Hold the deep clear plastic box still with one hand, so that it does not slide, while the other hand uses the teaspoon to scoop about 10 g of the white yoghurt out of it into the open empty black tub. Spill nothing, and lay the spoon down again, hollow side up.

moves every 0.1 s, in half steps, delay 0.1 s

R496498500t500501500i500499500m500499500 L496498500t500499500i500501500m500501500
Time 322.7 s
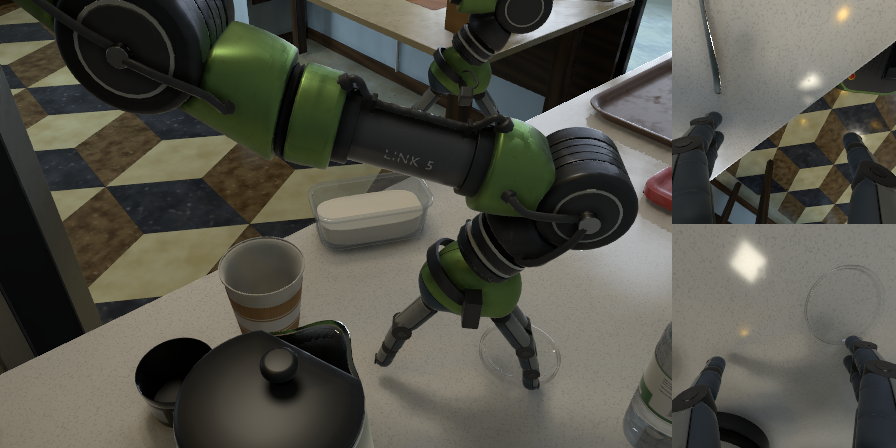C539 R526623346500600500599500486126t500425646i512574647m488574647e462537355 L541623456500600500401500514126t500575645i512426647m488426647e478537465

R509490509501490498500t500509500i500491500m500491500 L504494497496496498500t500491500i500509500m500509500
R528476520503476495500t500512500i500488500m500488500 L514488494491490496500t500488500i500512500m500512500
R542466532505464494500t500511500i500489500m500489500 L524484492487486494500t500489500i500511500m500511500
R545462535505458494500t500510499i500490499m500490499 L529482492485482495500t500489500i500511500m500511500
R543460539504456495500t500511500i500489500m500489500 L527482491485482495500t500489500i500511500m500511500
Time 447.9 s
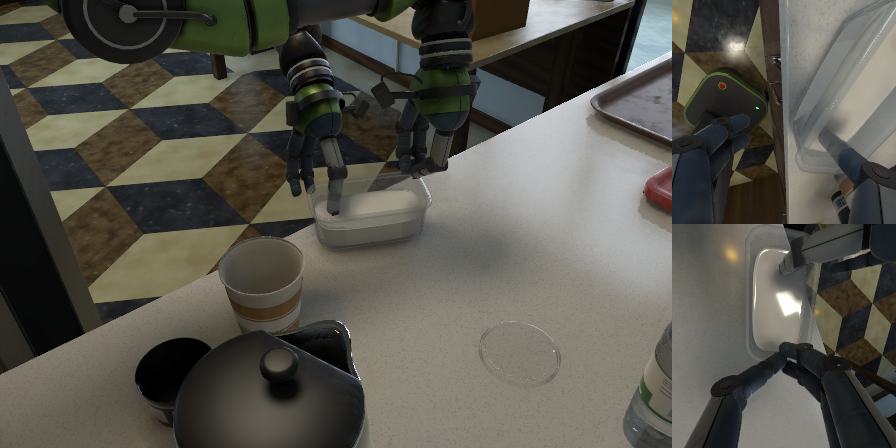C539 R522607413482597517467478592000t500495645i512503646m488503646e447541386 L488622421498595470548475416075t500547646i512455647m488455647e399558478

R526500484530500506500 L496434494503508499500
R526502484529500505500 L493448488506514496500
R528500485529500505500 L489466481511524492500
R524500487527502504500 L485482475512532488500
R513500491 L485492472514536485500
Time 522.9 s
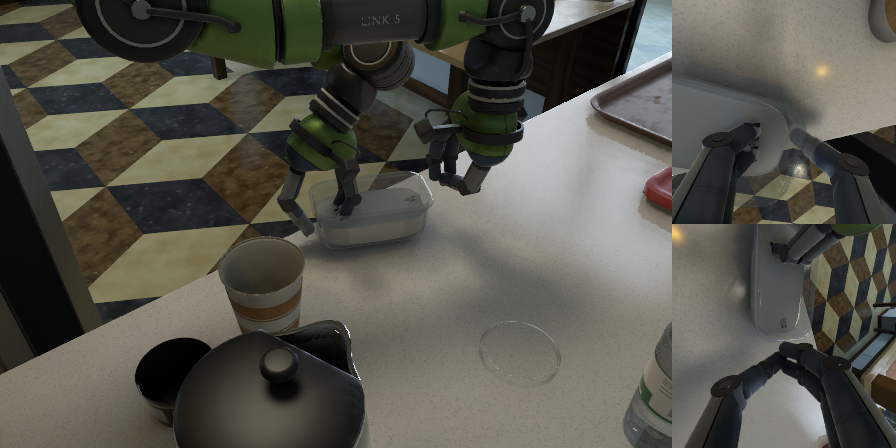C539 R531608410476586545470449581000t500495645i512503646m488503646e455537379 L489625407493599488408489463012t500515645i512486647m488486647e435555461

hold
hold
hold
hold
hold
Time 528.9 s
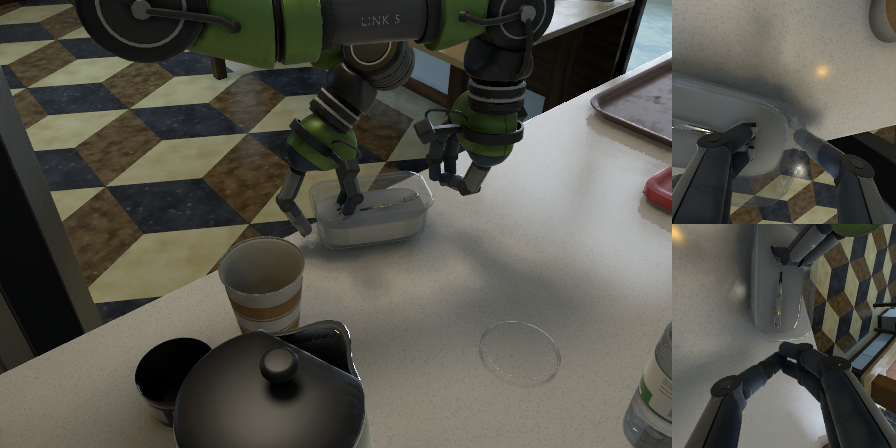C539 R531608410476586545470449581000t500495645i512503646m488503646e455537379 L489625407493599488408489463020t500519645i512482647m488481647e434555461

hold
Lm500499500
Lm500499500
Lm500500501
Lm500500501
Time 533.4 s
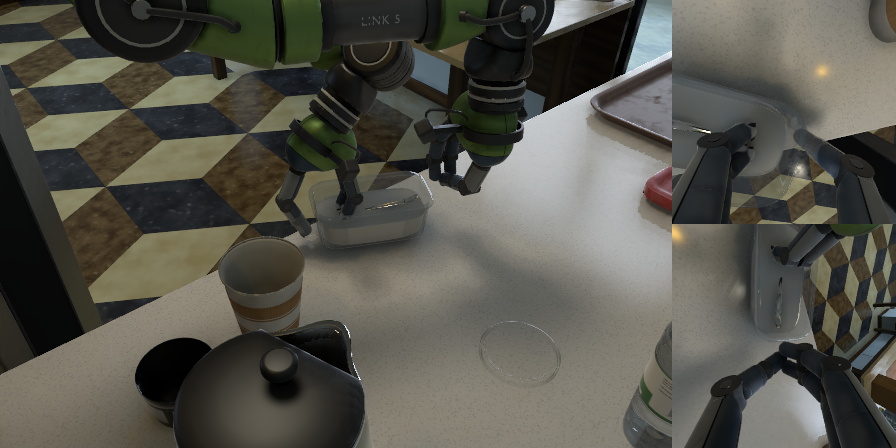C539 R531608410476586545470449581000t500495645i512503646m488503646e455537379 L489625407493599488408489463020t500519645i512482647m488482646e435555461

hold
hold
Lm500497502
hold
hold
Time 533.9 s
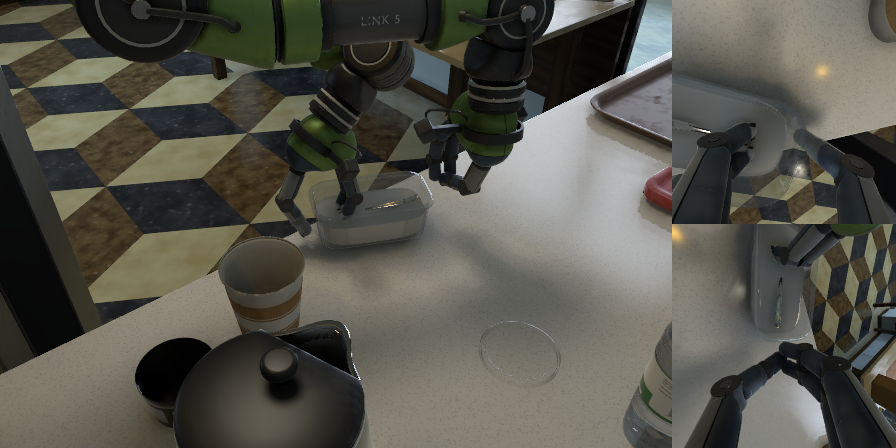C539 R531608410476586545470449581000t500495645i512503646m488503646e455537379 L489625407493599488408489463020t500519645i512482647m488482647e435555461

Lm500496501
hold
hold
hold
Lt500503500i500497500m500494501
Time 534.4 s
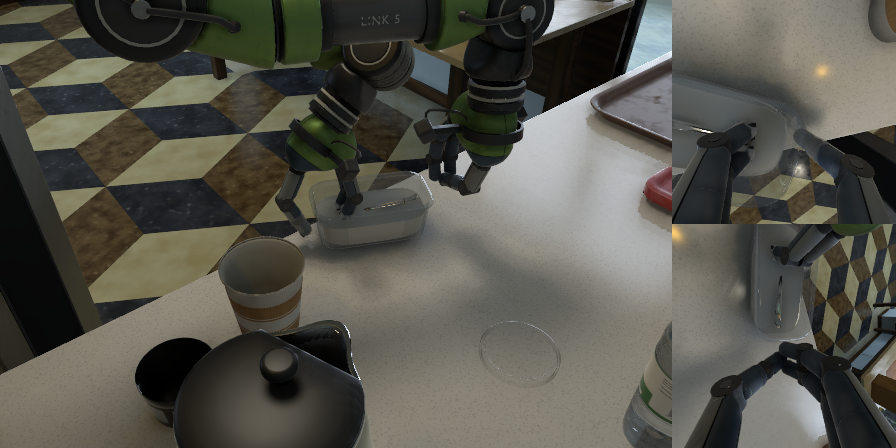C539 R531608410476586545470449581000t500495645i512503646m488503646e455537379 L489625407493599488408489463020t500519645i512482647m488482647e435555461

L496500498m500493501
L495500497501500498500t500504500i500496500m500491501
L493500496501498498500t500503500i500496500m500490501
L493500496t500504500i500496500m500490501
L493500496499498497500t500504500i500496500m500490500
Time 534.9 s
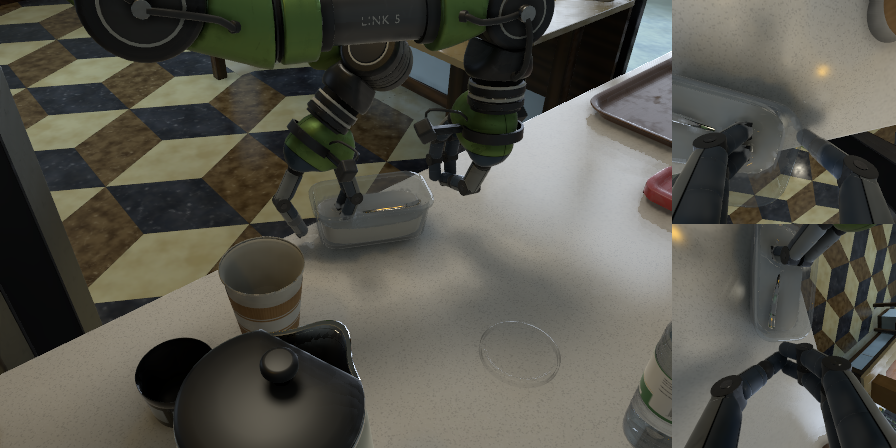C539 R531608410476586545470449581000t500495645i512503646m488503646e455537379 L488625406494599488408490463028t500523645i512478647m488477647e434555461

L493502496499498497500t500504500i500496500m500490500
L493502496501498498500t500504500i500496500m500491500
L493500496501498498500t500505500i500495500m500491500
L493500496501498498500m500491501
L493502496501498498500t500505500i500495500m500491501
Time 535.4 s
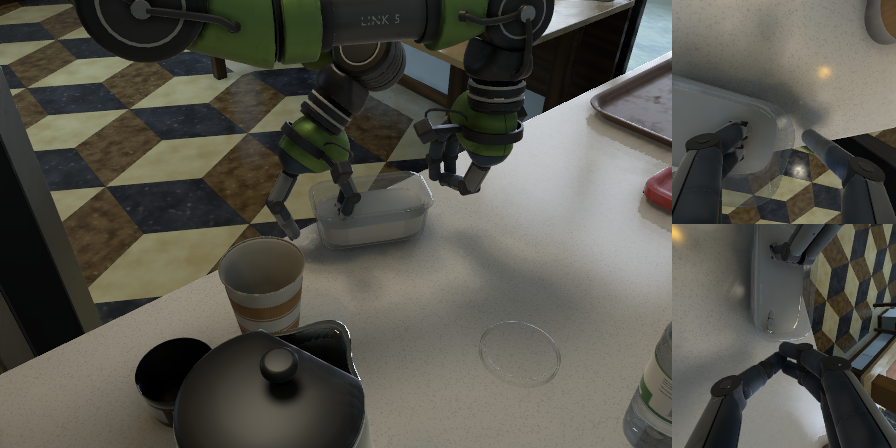C539 R531608410476586545470449581000t500495645i512503646m488503646e455537379 L487625405495599489408491462042t500529646i512472647m488468646e432556462

L493502496501496498500i500496500
L493502496t500505500i500495500m500492501
L493500496499498497500i500496500m500492500
L493500496499498497500t500505500i500495500m500492500
L494502495t500504500i500496500m500493500
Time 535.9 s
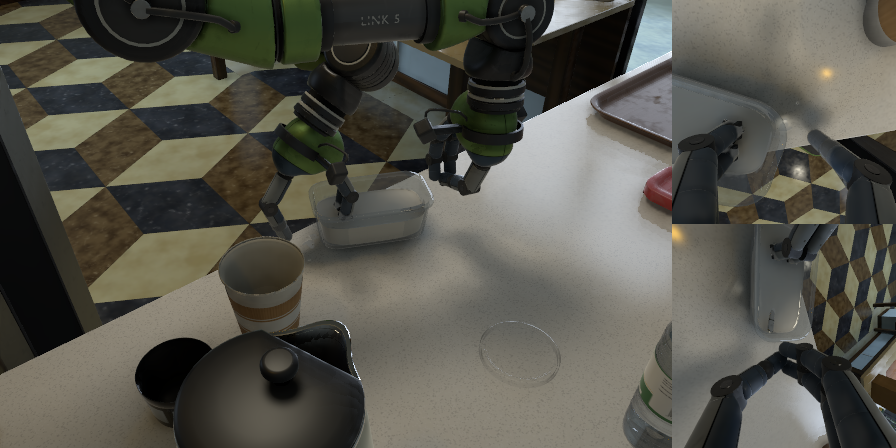C539 R530608410476586545470449581000t500495645i512503646m488503646e455537379 L486625405497599489409493460054t500535645i512466647m488461646e431556462

L494502495501498498500t500505500i500495500m500493500
L494500495t500504500i500496500
L491500496501498498500t500505500i500495500m500493501
L493500496i500496500
L493502496500496500500t500505500i500495500m500494500
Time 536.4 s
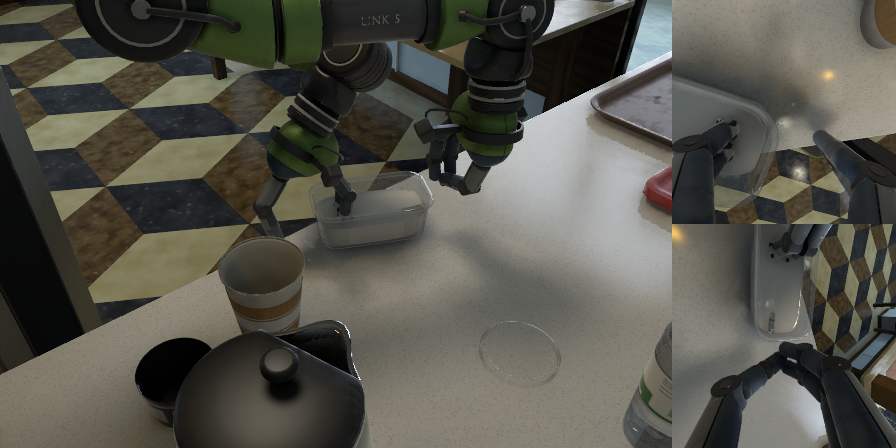C539 R531608410476586545470449581000t500495645i512503646m488503646e455537379 L485625404499599490409495458067t500542645i512460647m488454646e429557463

L494502495i500496500m500495500
L494502495501498498500t500505500i500495500m500494500
L494500495501498498500i500496500
L493500496
L495502497m500498500
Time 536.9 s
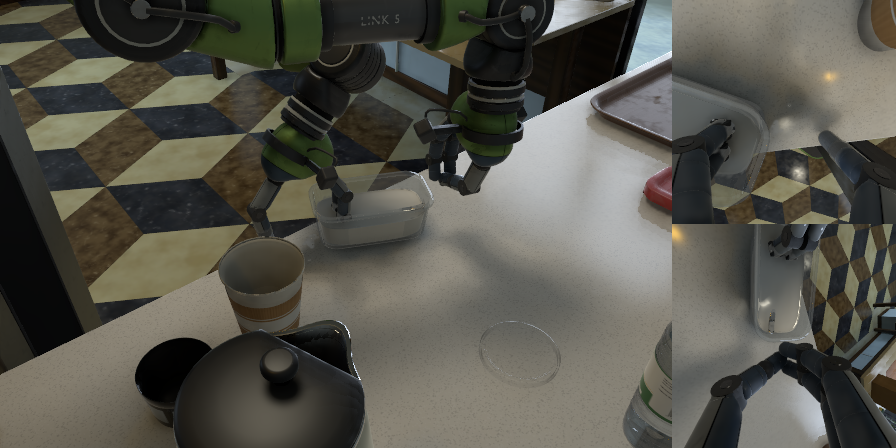C539 R531608410476586545470449581000t500495645i512503646m488503646e455537379 L483625403500600491410496456079t500548646i512454647m488449646e428557463

Lm500499500
Lm500501500
Lm500503500
Lm500504500
L498500499
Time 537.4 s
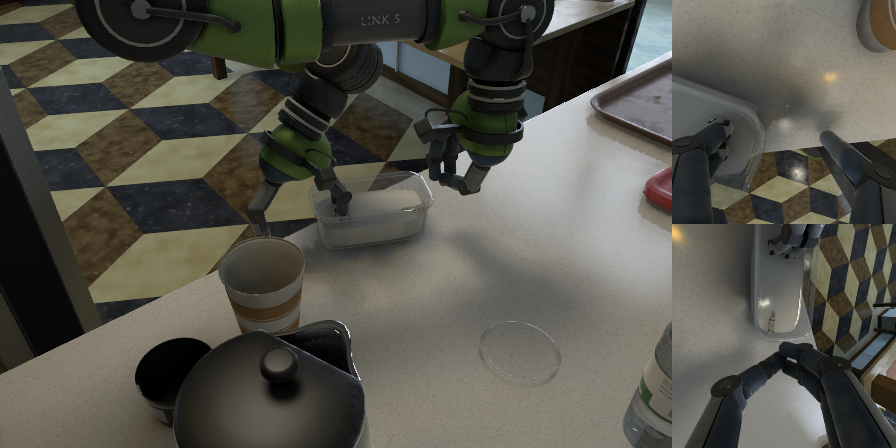C539 R531608410476586545470449581000t500495645i512503646m488503646e455537379 L483625402501600491410497456082t500549646i512453647m488447646e428557463

Lm500505501
hold
Lm500505501
hold
Lm500504500
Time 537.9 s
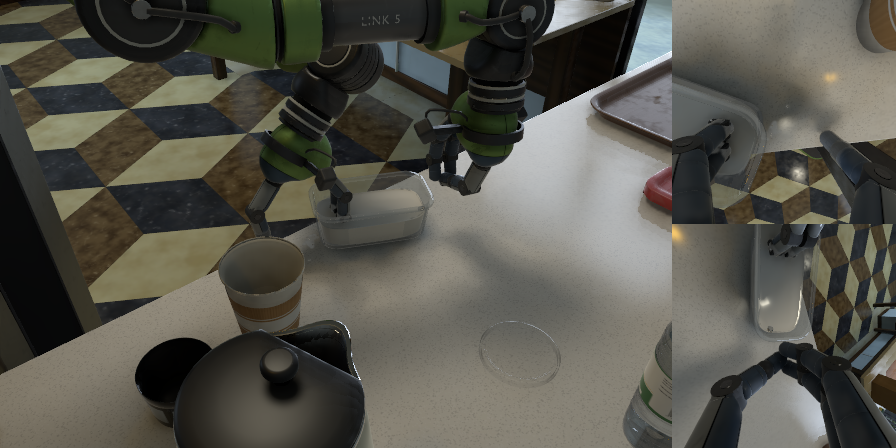C539 R531608410476586545470449581000t500495645i512503646m488503646e455537379 L483625402501600491410496456080t500549646i512453647m488450647e428557463

Lm500504500
hold
hold
hold
hold
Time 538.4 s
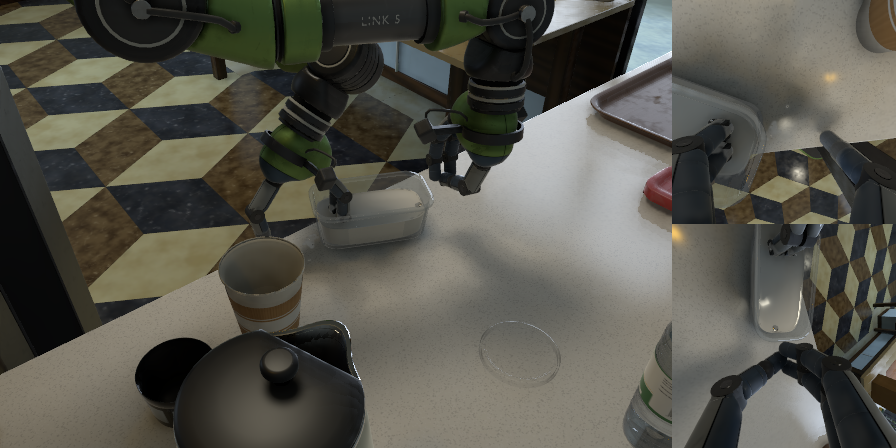C539 R531608410476586545470449581000t500495645i512503646m488503646e455537379 L483625402501600491410496456079t500549646i512453647m488453647e428557463

L497502501
Lm500501500
hold
L497500501m500500501
hold
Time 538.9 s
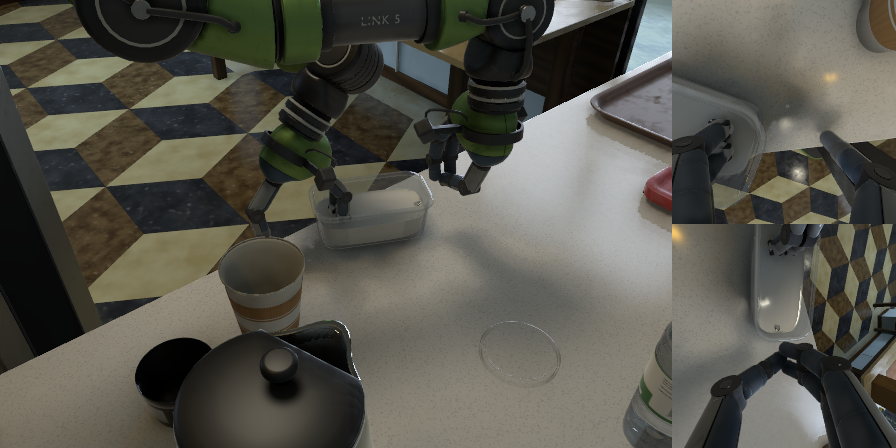C539 R531608410476586545470449581000t500495645i512503646m488503646e455537379 L483625402501600491410497456078t500549646i512453647m488454646e428557463

L497502501
L497502501m500499500
hold
hold
L497500501m500499500
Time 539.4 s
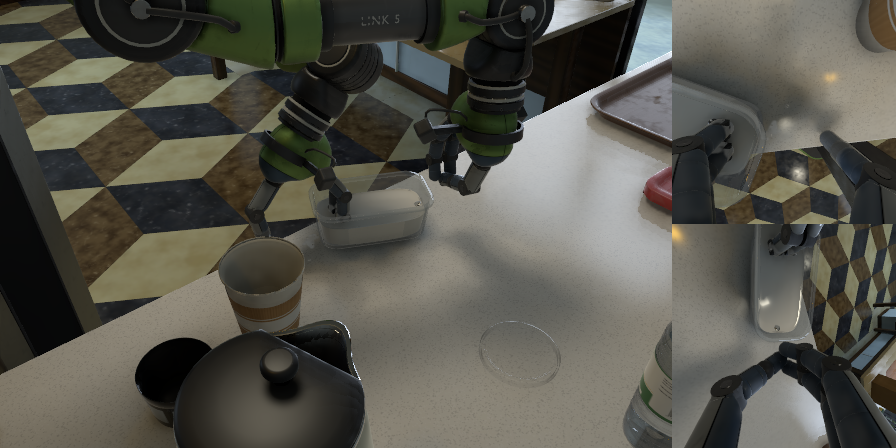C539 R531608410476586545470449581000t500495645i512503646m488503646e455537379 L483625402501600491410497456078t500549646i512453647m488453647e428557463

hold
Lt500502500i500498500m500497500
L496502500500502500500t500503500i500497500m500495500
L494502499500504500500t500502500i500498500m500496500
L491502500499506497500t500504500i500496500m500492500
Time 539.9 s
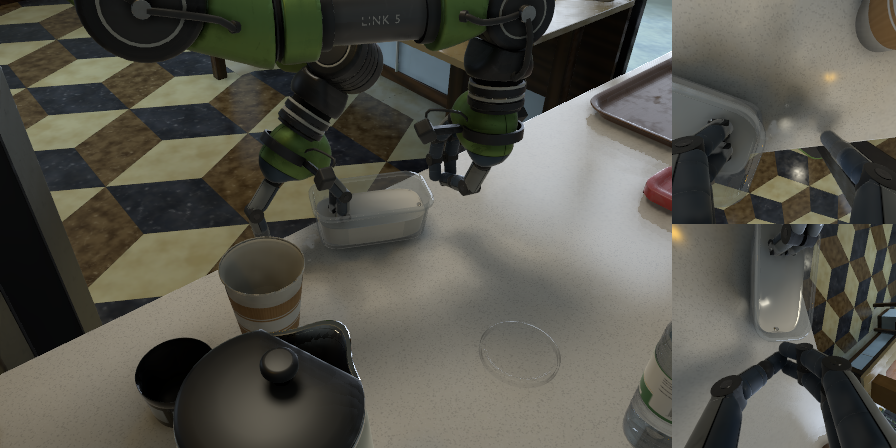C539 R531608410476586545470449581000t500495645i512503646m488503646e455537379 L483625402501600491410496456081t500550646i512451647m488452647e427557463

L491502500499508497500t500502500i500498500m500494500
L488500501501510498500t500505500i500495500m500490500
L488500501500510500500t500502500i500498500m500493500
L491500500500508500500t500505500i500495500m500490500
L491502500500508500500t500503500i500497500m500494500
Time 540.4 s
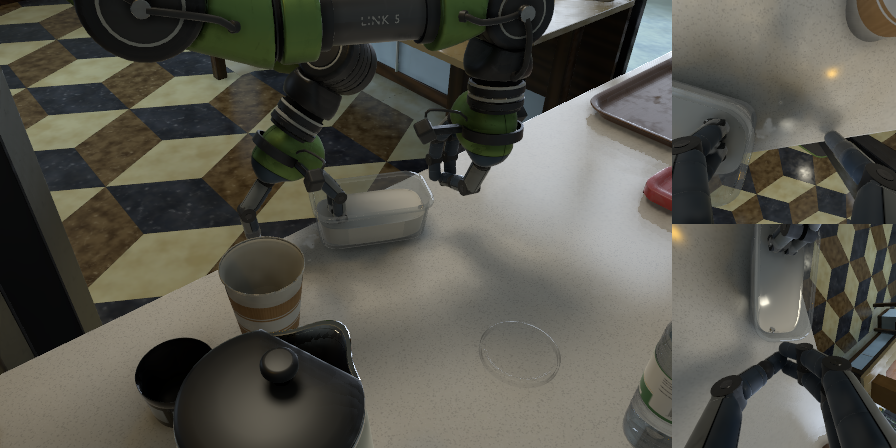C539 R531608410476586545470449581000t500495645i512503646m488503646e455537379 L481625402502600491408498462092t500555646i512447647m488444647e426557464

L491502500501508498500t500505500i500494500m500491499
L490500502499510497500i500497500m500494499
L490500502498510499500t500505500i500495500m500492499
L490500502500508500500m500497500
L488500501500508500500t500505500i500495500m500499500
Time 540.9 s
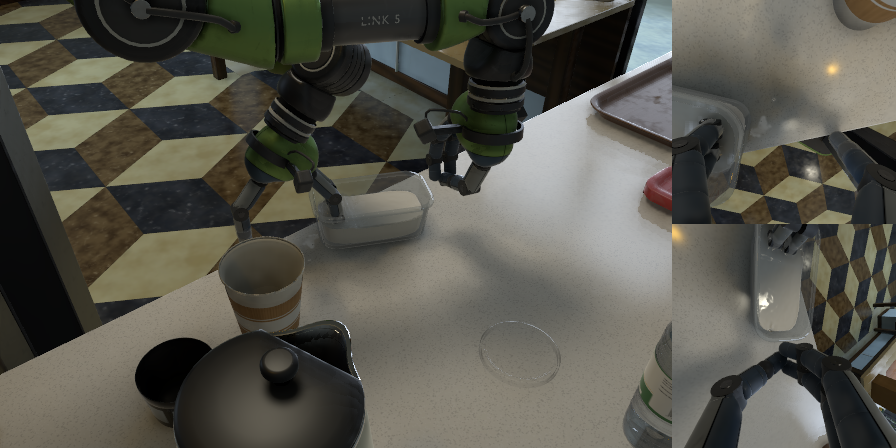C539 R531608410476586545470449581000t500495645i512503646m488503646e455537379 L479625403502600491405499468105t500560646i512441647m488435646e425557464

L488502501501508498500m500503501
L490502502501508498500
L493504501m500504501
hold
Lm500504501
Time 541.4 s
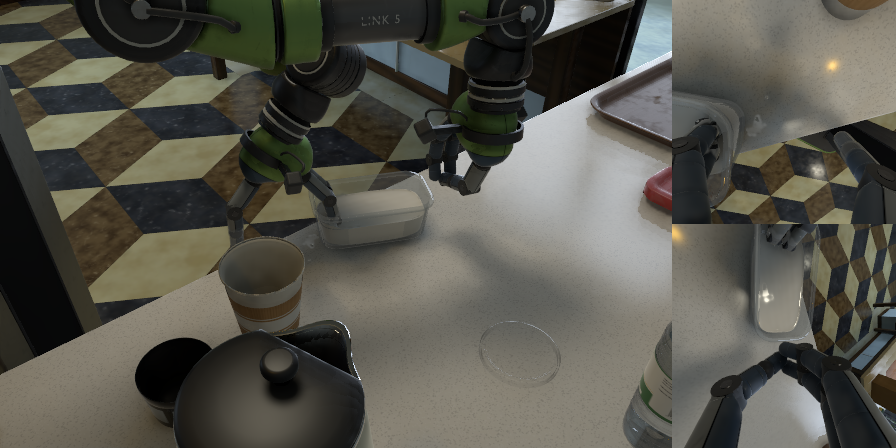C539 R531608410476586545470449581000t500495645i512503646m488503646e455537379 L478626403503600491404500474113t500565646i512436647m488433646e425557464

Lm500505501
Lm500506501
hold
Lm500506501
Lm500506501
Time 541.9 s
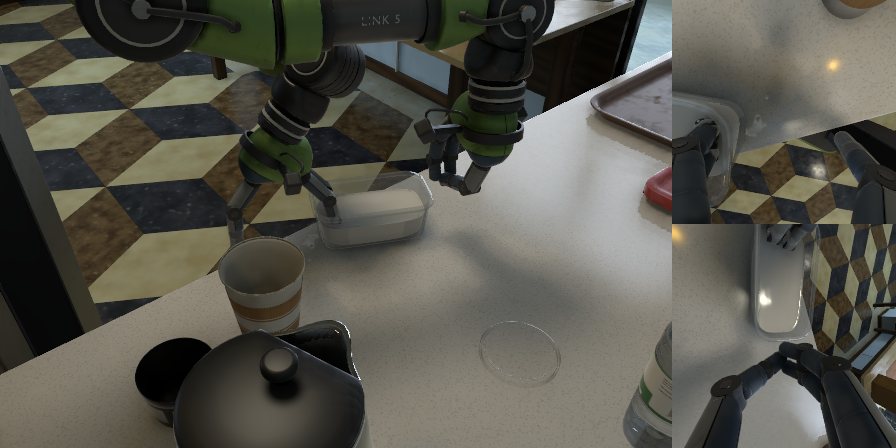C539 R531608410476586545470449581000t500495645i512503646m488503646e455537379 L478626403503600492404501474113t500565646i512436647m488434646e425557464

Lm500507502
L498498499500500500500
L497490501
L496482500499500502500
L492482503
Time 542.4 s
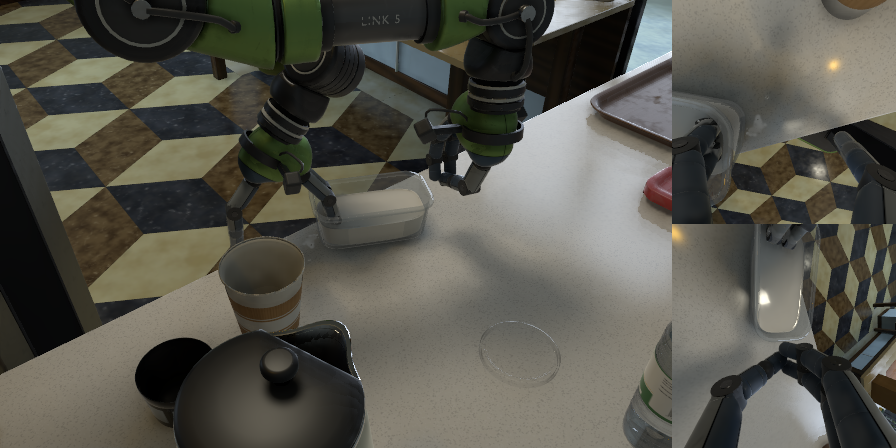C539 R531608410476586545470449581000t500495645i512503646m488503646e455537379 L478625403503600492404501474111t500565646i512436647m488438647e424558464

L489490504m500497500
L489502504m500496499
L493508501m500496499
L497512501
L498510499
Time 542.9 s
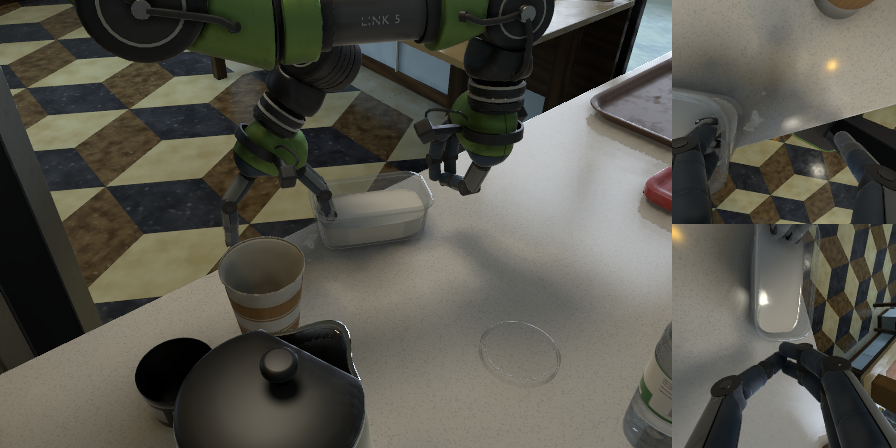C539 R531608410476586545470449581000t500495645i512503646m488503646e455537379 L476624404503600491404500474111t500565646i512436647m488437647e423558465

L500508500
L498506499
hold
hold
Lm500501500
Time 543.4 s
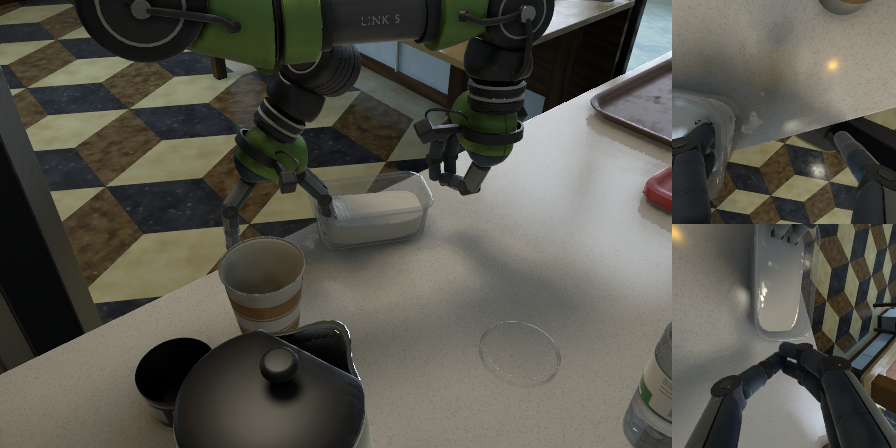C539 R531608410476586545470449581000t500495645i512503646m488503646e455537379 L476626404503600491404501474112t500565646i512436647m488435647e423558465

L497502501499500502500
hold
hold
hold
Lm500502501
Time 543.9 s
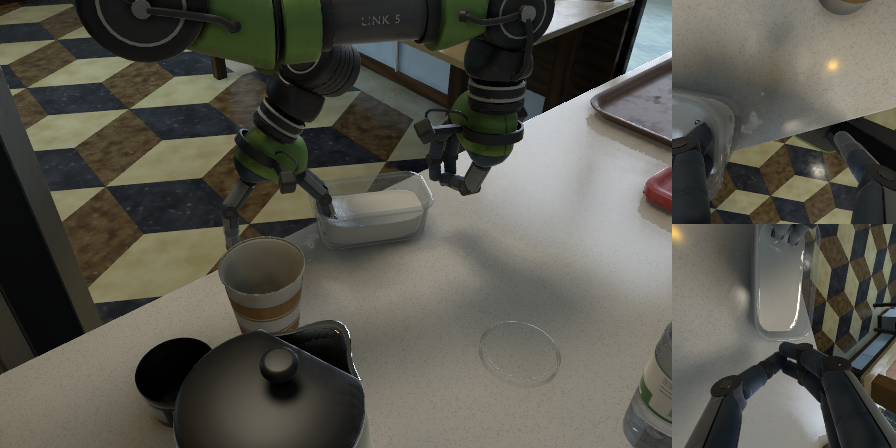C539 R531608410476586545470449581000t500495645i512503646m488503646e455537379 L476626404503600491404501474112t500565646i512436647m488435646e423558465

hold
hold
hold
Lm500503501
hold
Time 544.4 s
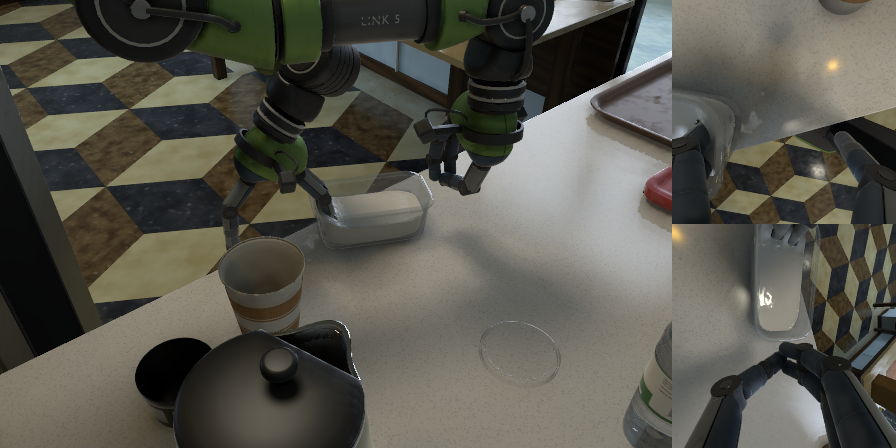C539 R531608410476586545470449581000t500495645i512503646m488503646e455537379 L476626404503600491404501474112t500565646i512436647m488435646e423558465

hold
hold
hold
hold
Lm500503501
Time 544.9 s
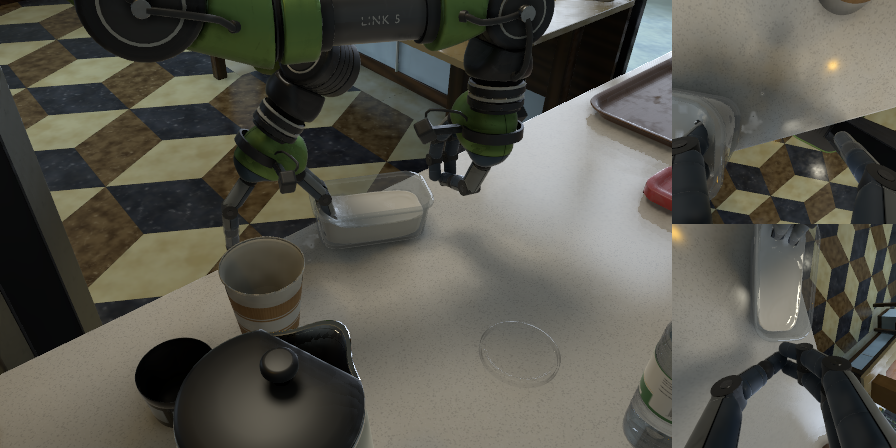C539 R531608410476586545470449581000t500495645i512503646m488503646e455537379 L476626404503600491404501474112t500565646i512436647m488435646e423558465

hold
hold
Lm500504501
hold
hold
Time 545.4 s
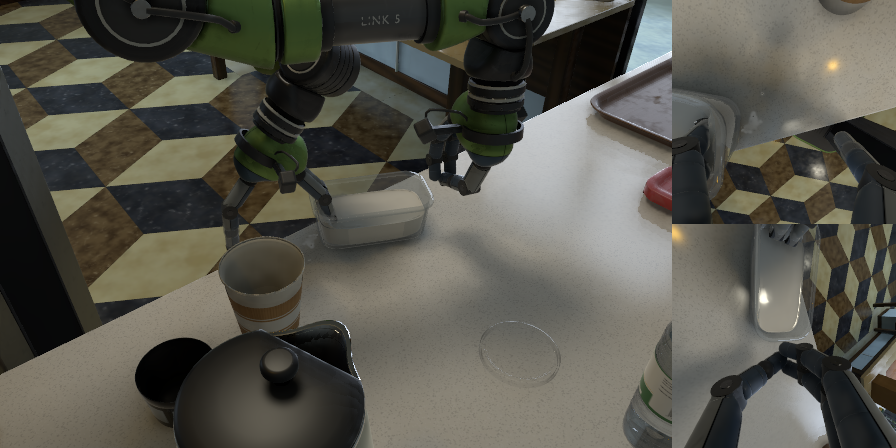C539 R531608410476586545470449581000t500495645i512503646m488503646e455537379 L476626404503600491404501474112t500565646i512436647m488435647e423558465

hold
hold
hold
Lm500504501
hold
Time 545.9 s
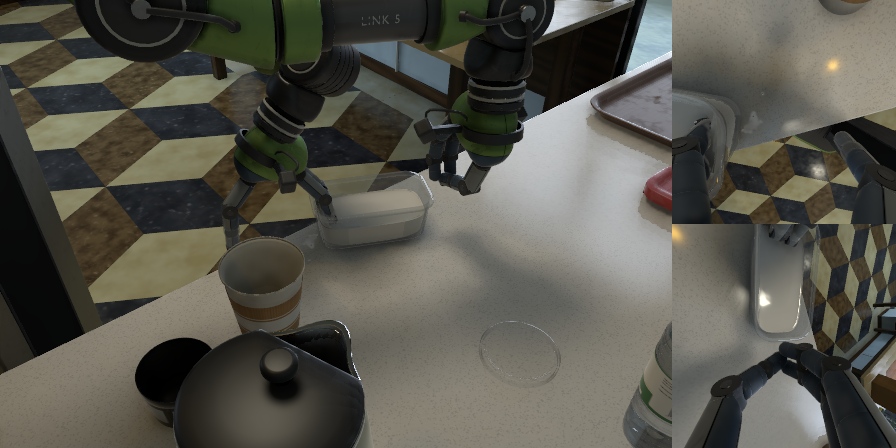C539 R531608410476586545470449581000t500495645i512503646m488503646e455537379 L476626404503600491404501474112t500565646i512436647m488435647e423558465

hold
Lm500505501
hold
hold
hold
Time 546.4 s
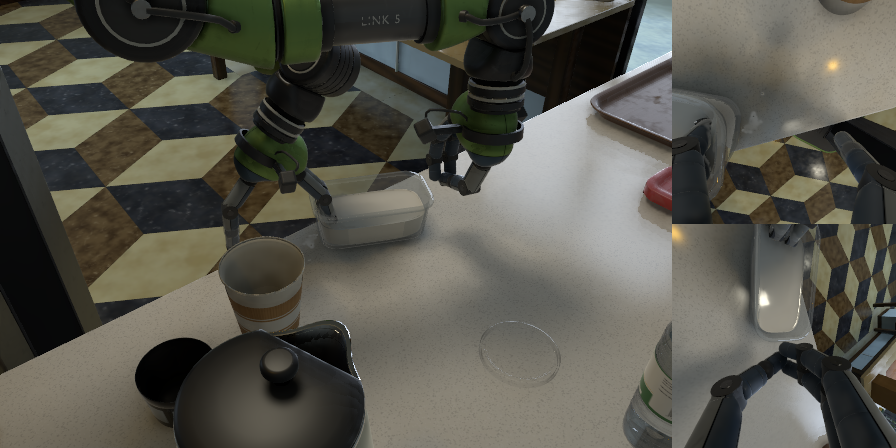C539 R531608410476586545470449581000t500495645i512503646m488503646e455537379 L476626404503600491404501474112t500565646i512436647m488436646e423558465

hold
hold
hold
hold
hold
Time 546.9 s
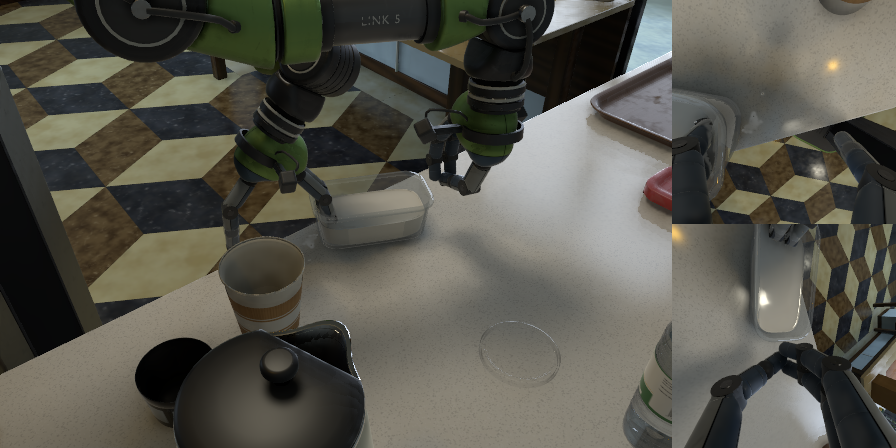C539 R531608410476586545470449581000t500495645i512503646m488503646e455537379 L476626404503600491404501474112t500565646i512436647m488436646e423558465

hold
hold
hold
hold
hold
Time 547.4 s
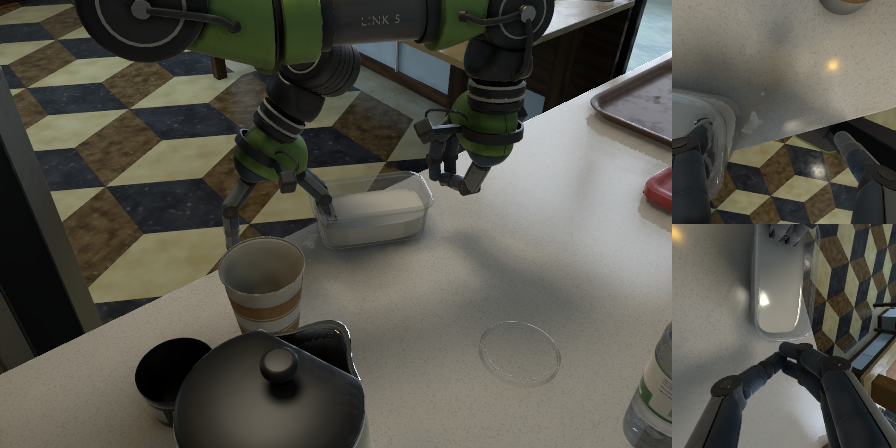C539 R531608410476586545470449581000t500495645i512503646m488503646e455537379 L476626404503600491404501474112t500565646i512436647m488436646e423558465

hold
hold
hold
hold
hold
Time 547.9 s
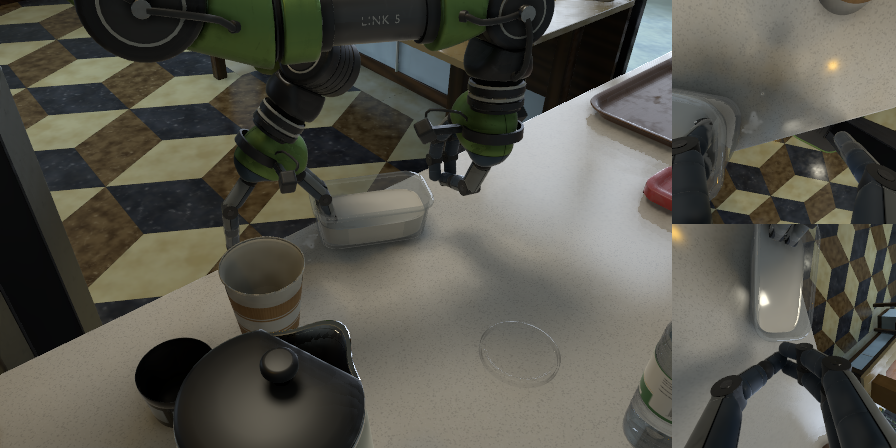C539 R531608410476586545470449581000t500495645i512503646m488503646e455537379 L476626404503600491404501474112t500565646i512436647m488436646e423558465

hold
hold
hold
hold
hold
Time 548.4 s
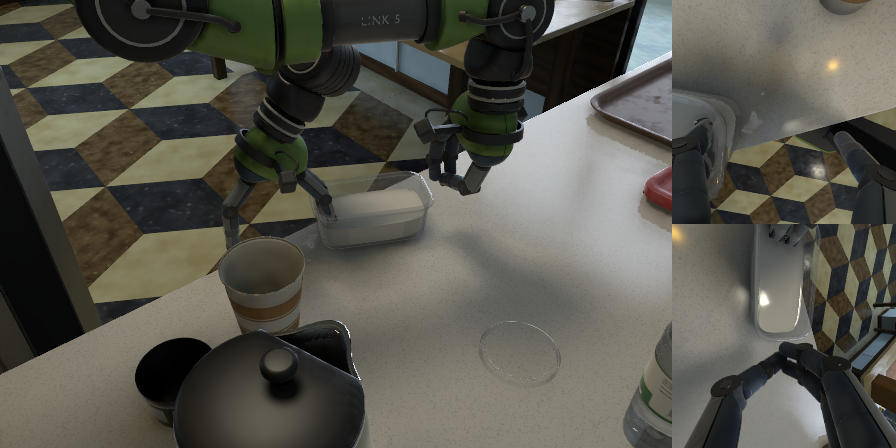C539 R531608410476586545470449581000t500495645i512503646m488503646e455537379 L476626404503600491404501474112t500565646i512436647m488436646e423558465

hold
hold
hold
hold
hold
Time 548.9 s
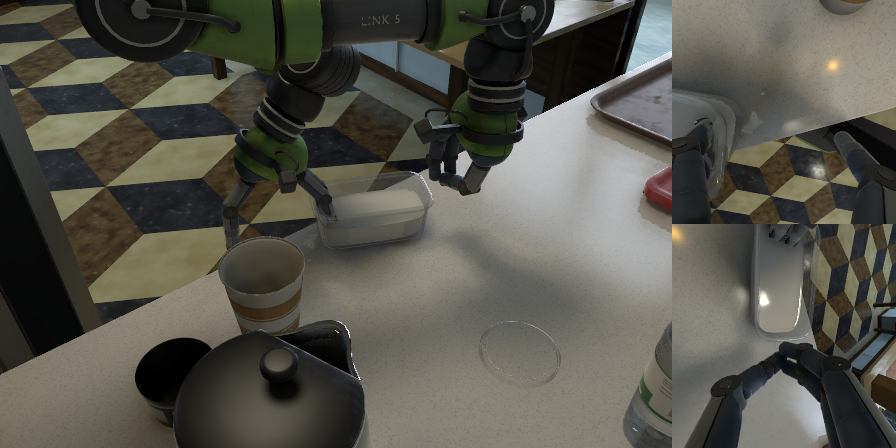C539 R531608410476586545470449581000t500495645i512503646m488503646e455537379 L476626404503600491404501474112t500565646i512436647m488436646e423558465

hold
R500498482 L497492501
R504498464 L497482501
R508498453 L500474500
R509496449 L503472499
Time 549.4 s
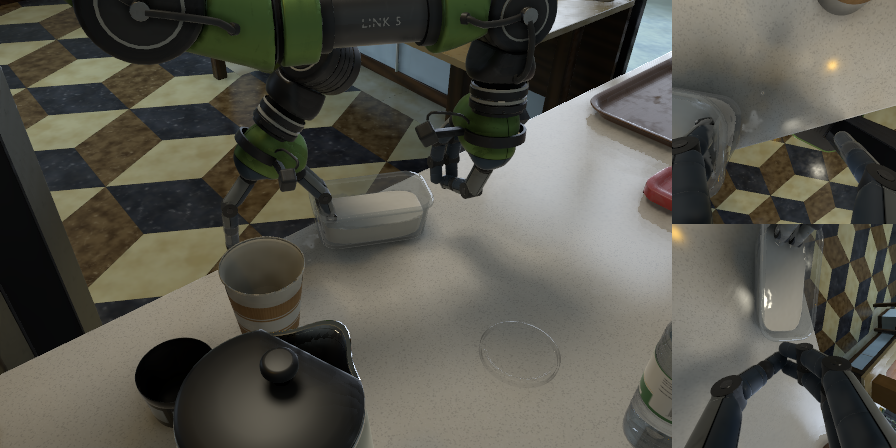C539 R531608407476586545470449581000t500495645i512503646m488503646e455538377 L476625404503600491404500474111t500565646i512436647m488438647e423558465

R508496448 L504472500
R508496448 L508474502501498498500m500499500
R507498450 L510478503503498495500m500497500
R507498454 L513480504503498490500
R504498469 L514484503504496487500m500497499
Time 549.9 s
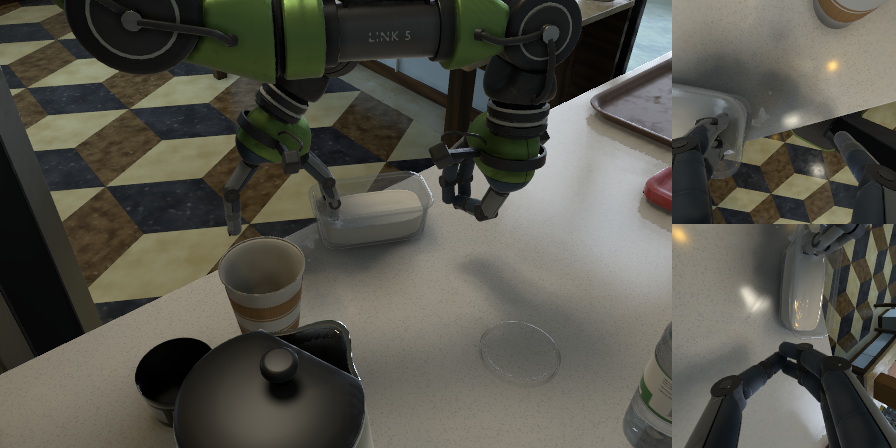C539 R533607395476586545470449581000t500495645i512503646m488503646e456537373 L478619404504600492404501473110t500565646i512436647m488439647e423558465

L516486503505496485500
L516488503505496485500
L516488503505496485500
hold
hold
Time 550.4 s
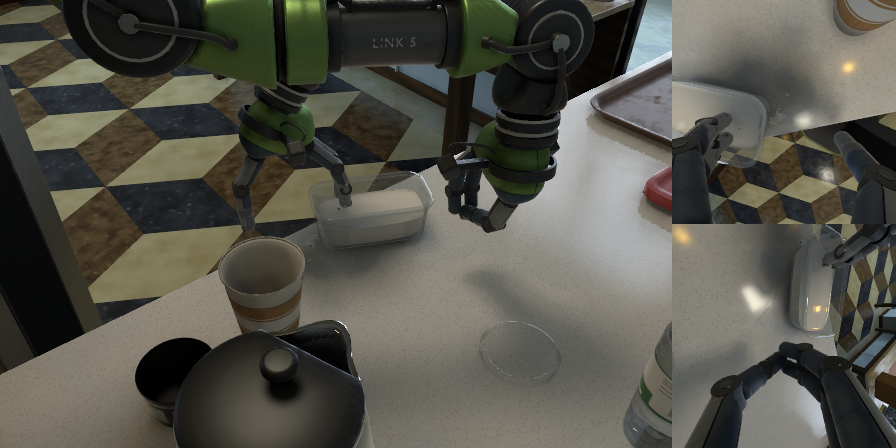C539 R534607391476586545470449581000t500495645i512503646m488503646e457537371 L482616405514599495405512470112t500565646i512436647m488436647e422558466

L500498500
hold
hold
L497498501
hold
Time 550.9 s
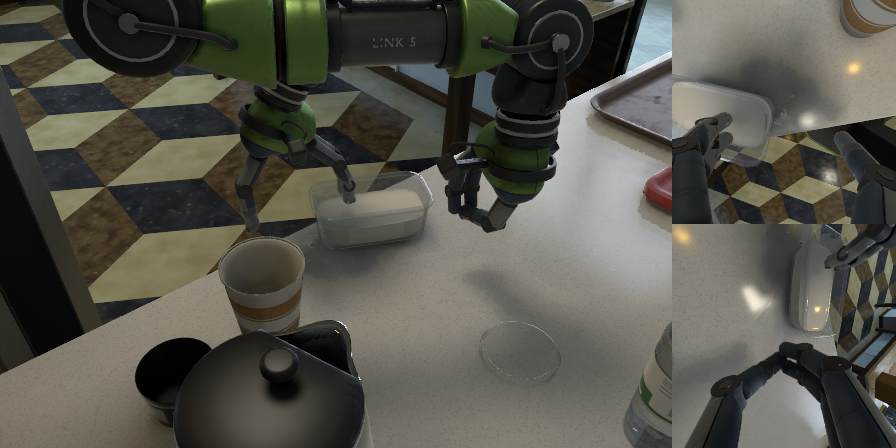C539 R534607391476586545470449581000t500495645i512503646m488503646e457537371 L483615405516599496406514470112t500565646i512436647m488436646e422558466

hold
hold
hold
hold
hold
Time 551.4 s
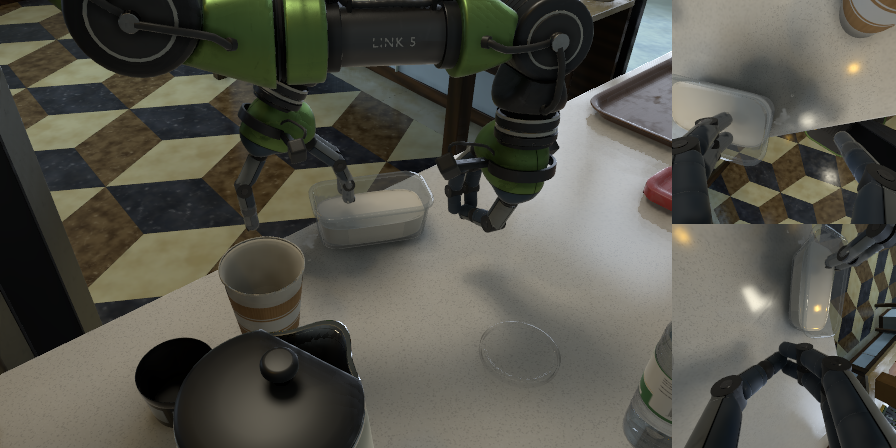C539 R534607392476586545470449581000t500495645i512503646m488503646e457537371 L483615405516599496406514470112t500565646i512436647m488436646e422558466

hold
hold
hold
hold
hold
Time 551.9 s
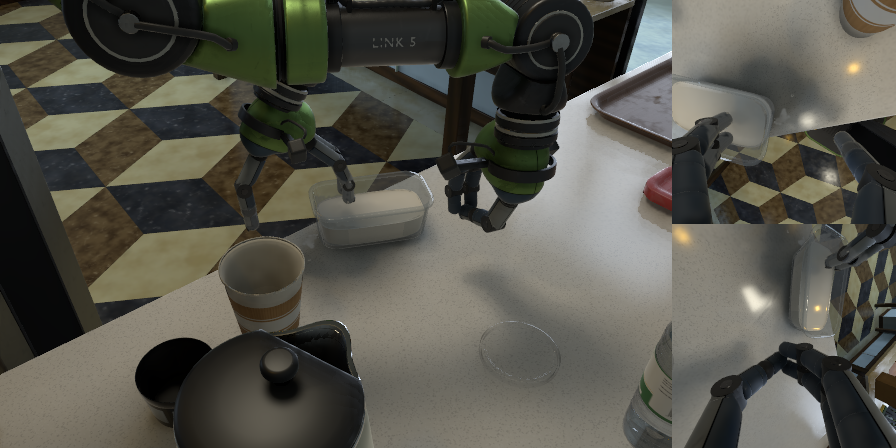C539 R534607392476586545470449581000t500495645i512503646m488503646e457537371 L483615405516599496406514470112t500565646i512436647m488436646e422558466

hold
hold
hold
hold
hold
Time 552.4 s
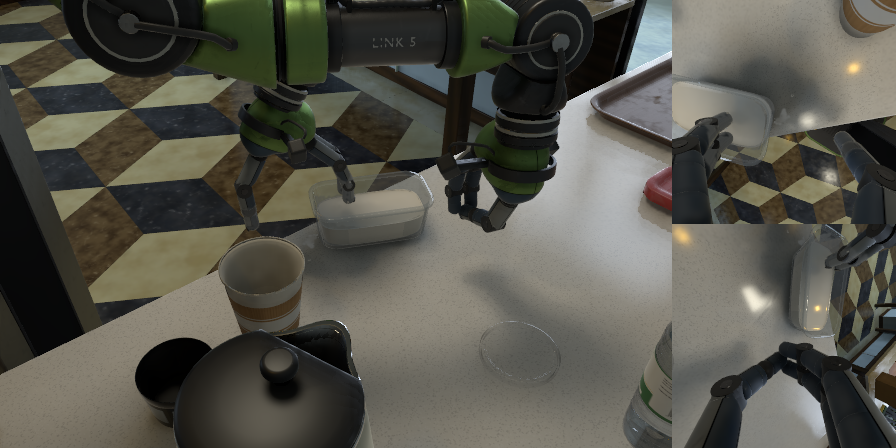C539 R534607392476586545470449581000t500495645i512503646m488503646e457537371 L483615405516599496406514470112t500565646i512436647m488436646e422558466

hold
hold
hold
hold
hold
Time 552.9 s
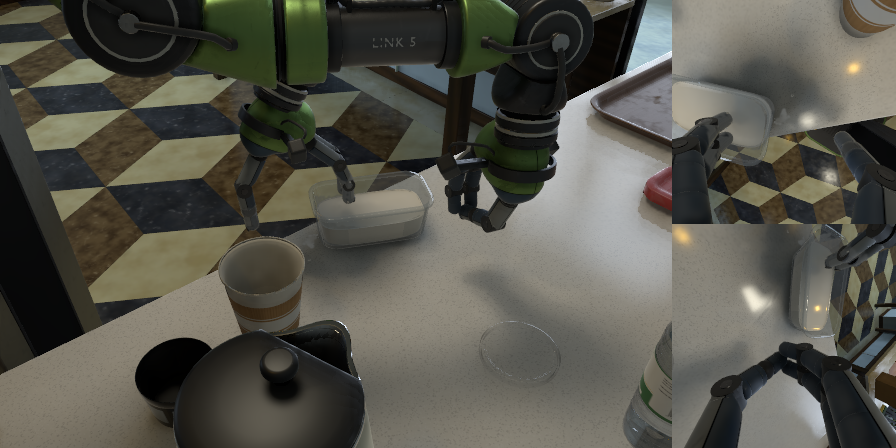C539 R534607392476586545470449581000t500495645i512503646m488503646e457537371 L483615405516599496406514470112t500565646i512436647m488436646e422558466

hold
hold
hold
hold
hold
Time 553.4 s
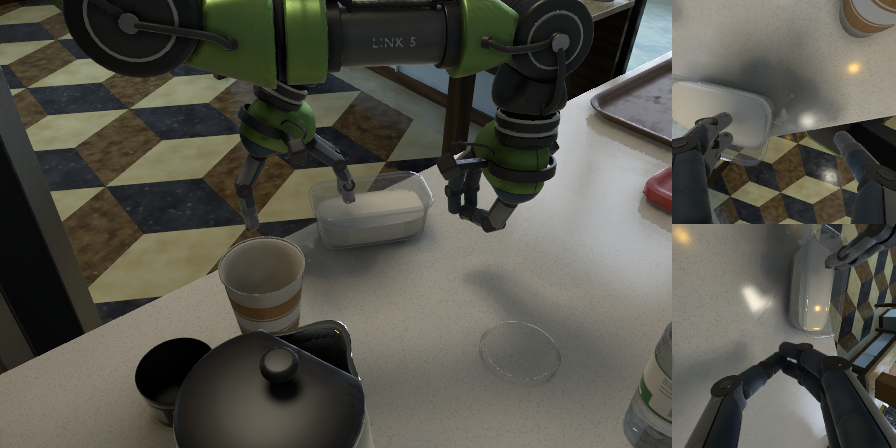C539 R534607392476586545470449581000t500495645i512503646m488503646e457537371 L483615405516599496406514470112t500565646i512436647m488436646e422558466

hold
hold
hold
hold
hold
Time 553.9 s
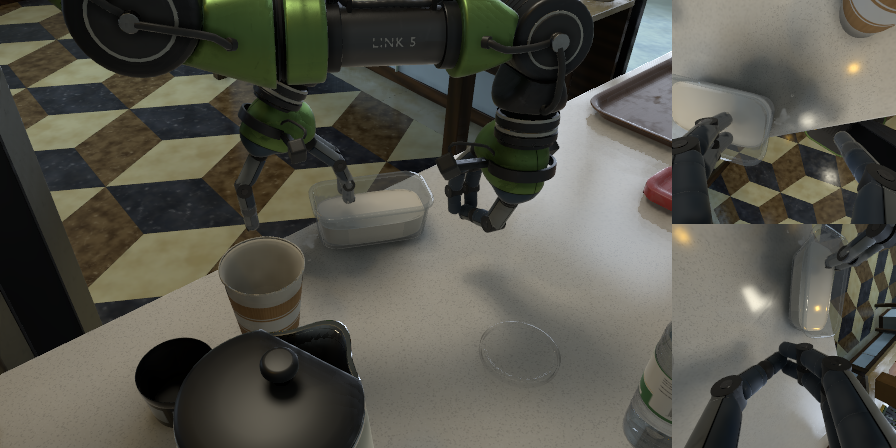C539 R534607392476586545470449581000t500495645i512503646m488503646e457537371 L483615405516599496406514470112t500565646i512436647m488436646e422558466

hold
hold
hold
hold
hold
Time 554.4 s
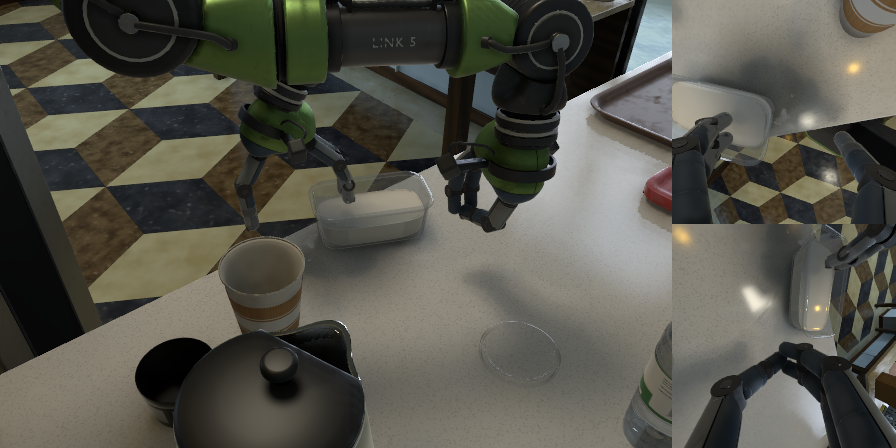C539 R534607392476586545470449581000t500495645i512503646m488503646e457537371 L483615405516599496406514470112t500565646i512436647m488436646e422558466

hold
hold
hold
hold
hold
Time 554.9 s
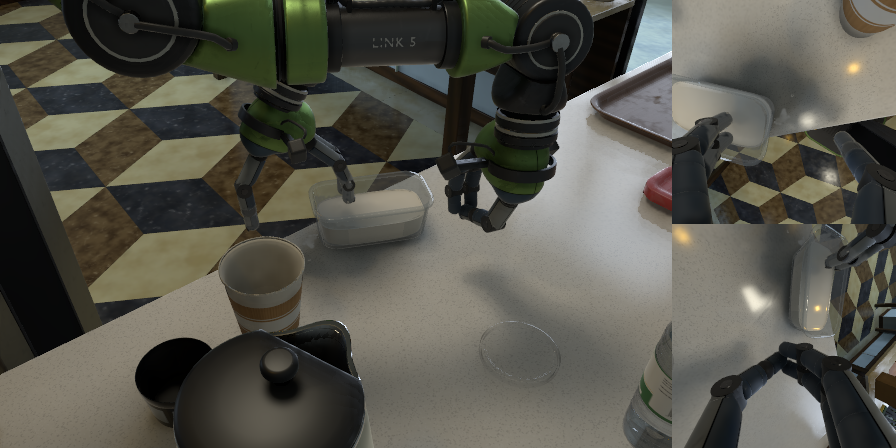C539 R534607392476586545470449581000t500495645i512503646m488503646e457537371 L483615405516599496406514470112t500565646i512436647m488436646e422558466

hold
hold
hold
hold
hold
